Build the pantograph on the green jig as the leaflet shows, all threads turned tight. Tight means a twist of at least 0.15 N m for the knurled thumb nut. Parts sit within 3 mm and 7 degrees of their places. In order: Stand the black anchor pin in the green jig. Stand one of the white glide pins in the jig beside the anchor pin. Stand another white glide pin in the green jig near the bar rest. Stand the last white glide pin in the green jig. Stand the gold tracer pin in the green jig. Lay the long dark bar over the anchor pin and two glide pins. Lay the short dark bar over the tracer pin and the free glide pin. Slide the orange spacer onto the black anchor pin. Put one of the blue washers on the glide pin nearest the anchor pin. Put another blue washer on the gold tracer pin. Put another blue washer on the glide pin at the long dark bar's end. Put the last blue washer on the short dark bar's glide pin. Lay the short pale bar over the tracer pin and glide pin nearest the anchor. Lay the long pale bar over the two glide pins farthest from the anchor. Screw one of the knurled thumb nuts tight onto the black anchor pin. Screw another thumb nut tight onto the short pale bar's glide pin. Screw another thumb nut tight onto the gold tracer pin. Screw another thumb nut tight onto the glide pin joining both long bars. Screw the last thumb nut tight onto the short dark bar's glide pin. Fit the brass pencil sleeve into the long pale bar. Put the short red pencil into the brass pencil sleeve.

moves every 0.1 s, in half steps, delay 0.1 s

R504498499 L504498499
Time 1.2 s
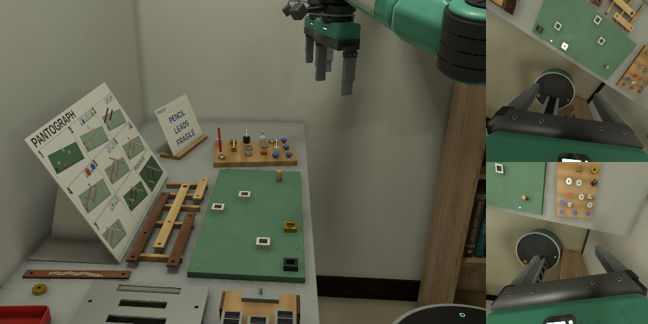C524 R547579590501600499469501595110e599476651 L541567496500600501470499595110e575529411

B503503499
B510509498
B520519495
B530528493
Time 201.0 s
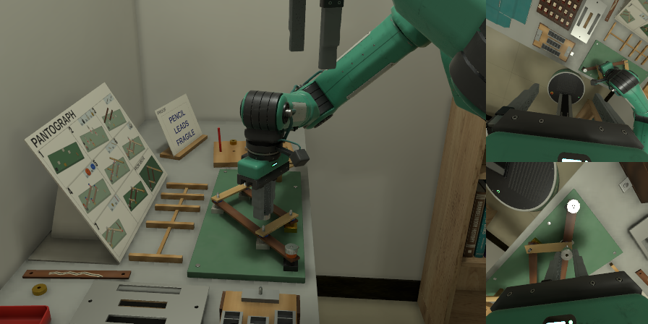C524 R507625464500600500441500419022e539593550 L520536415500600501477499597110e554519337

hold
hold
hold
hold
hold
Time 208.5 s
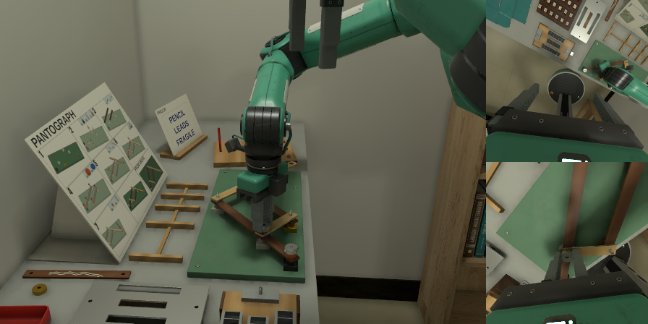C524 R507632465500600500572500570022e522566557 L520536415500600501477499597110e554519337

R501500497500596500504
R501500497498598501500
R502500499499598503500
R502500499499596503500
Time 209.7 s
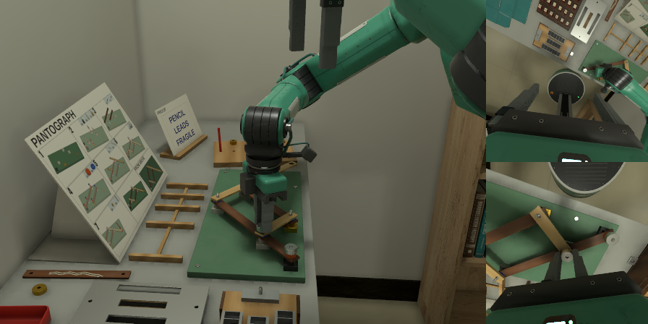C524 R507632465500600500525500403022e533584555 L520536415500600501477499597110e554519337

R502502499501598502500
R503502501501596502500
R503502501500596500500
R503502501500596500500
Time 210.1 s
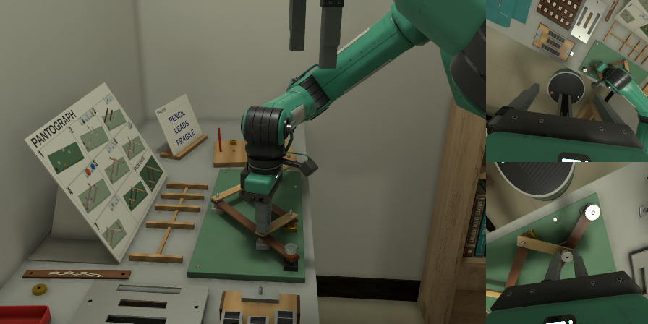C524 R507632464500600500464500407022e537589553 L520536415500600501477499597110e554519337

R503502501500596500500
R503502501501596502500
R503502501501596502500
R503502501500596500500
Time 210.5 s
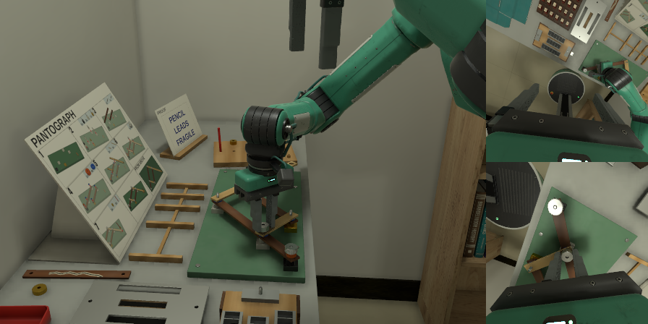C524 R507632464499600500413499452022e543597549 L520536415500600501477499597110e554519337

R503502501500596500500
R503502501500596500500
R503502501500588500500
R503502501500554500500
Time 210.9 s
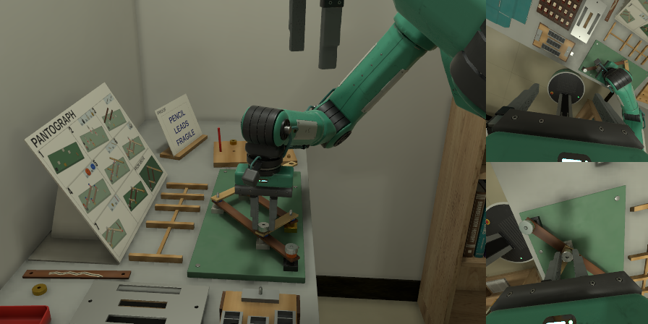C524 R507632464500600499402500519022e550604544 L520536415500600501477499597110e554519337

hold
hold
R503502501500500500510
R503502501502476499508
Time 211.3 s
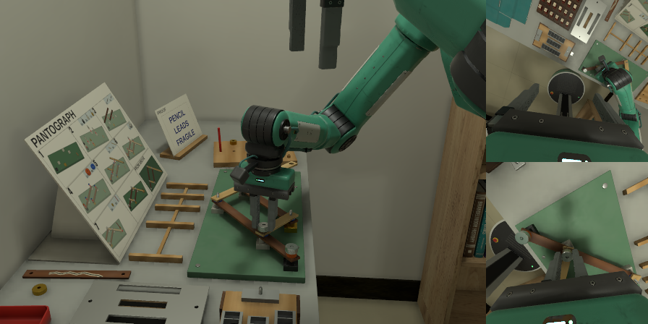C524 R507632464500600499406500534022e553607541 L520536415500600501477499597110e554519337

R503500501500438500500
R500498500500410500500
R502498499500402500500
R502498499500404500500
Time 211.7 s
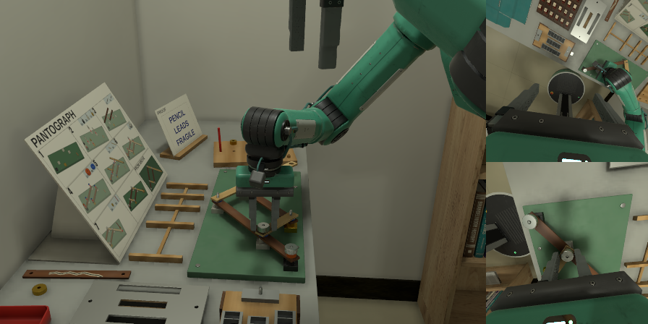C524 R507633465500600500402500480030e546600547 L520536415500600501477499597110e554519337

R502498499500406500500
R500498500500404500500
R501498502500404500500
R503498501499404498500
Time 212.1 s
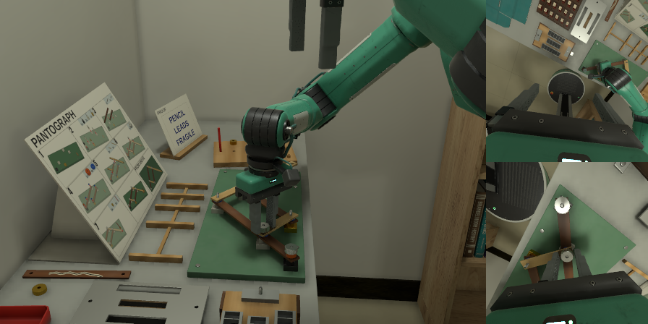C524 R507633465499600500437500422030e539593552 L520536415500600501477499597110e554519337

R502498499499404498500
R502498499500404500500
R502496499500404500500
R502496499500404500500
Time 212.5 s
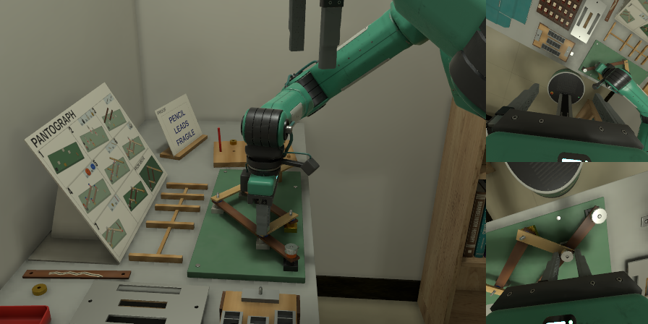C524 R507633464500600500502500400030e534585554 L520536415500600501477499597110e554519337

R501498502500404500500
R503500501500404500500
R502498499500404500500
R502498499500404500500
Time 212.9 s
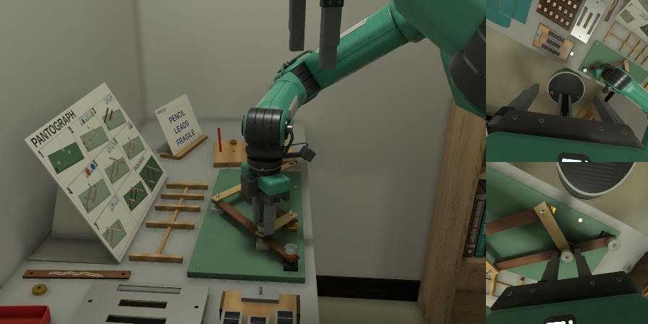C524 R507633465499600500559500419030e530580556 L520536415500600501477499597110e554519337

R500498500499404498500
R502498499499404498500
R502496499500404500500
R502498499500404500500
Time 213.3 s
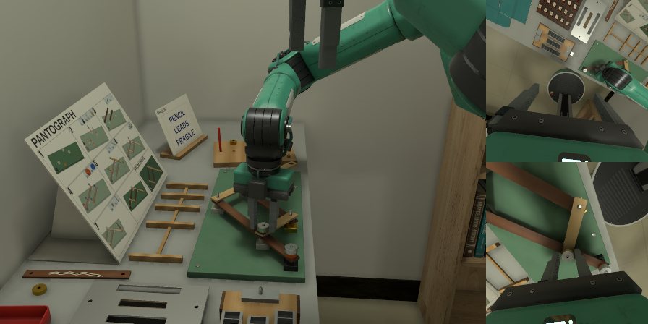C524 R507633465500600500597500476030e526574556 L520536415500600501477499597110e554519337

R502498499500404500500
R502498499500404500500
R502498499500404500500
R503498501500404500500
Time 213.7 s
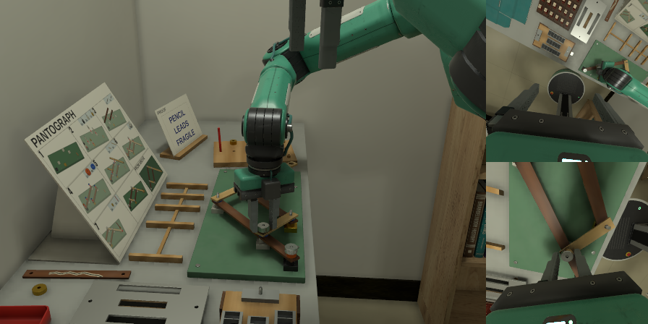C524 R507633464500600500590500544030e523568557 L520536415500600501477499597110e554519337

R503498501500404500500
R500498500500404500500
R502498499500404500500
R502498499500404500500
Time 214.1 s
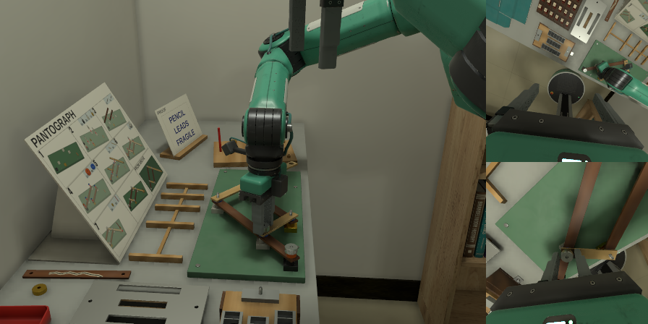C524 R507633465500600500541500591030e520563557 L520536415500600501477499597110e554519337

R502498499500404500500
R502498499500432500500
R502498499500470500500
hold
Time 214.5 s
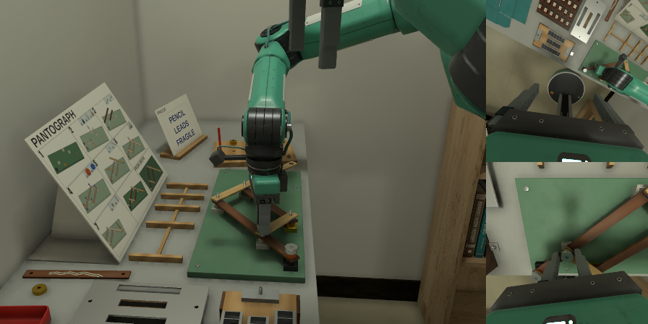C524 R507633465500600499485501599030e518559556 L520536415500600501477499597110e554519337

hold
R502498499500502500486
R502498499500528500500
R503498501500566500500
R503498501500590500500
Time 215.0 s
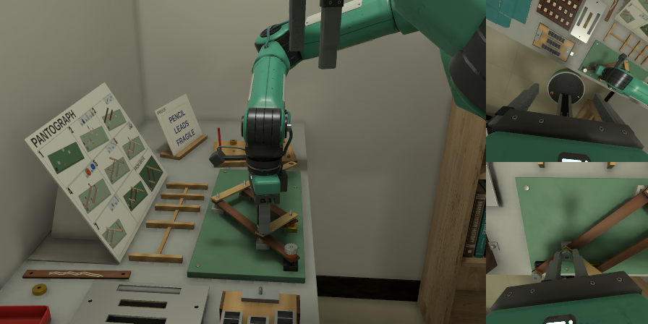C524 R507633465500600500498500600022e519560556 L520536415500600501477499597110e554519337

R503498501500596500500
R502498499500596500493
R502498499500596500500
R502498499500596500500
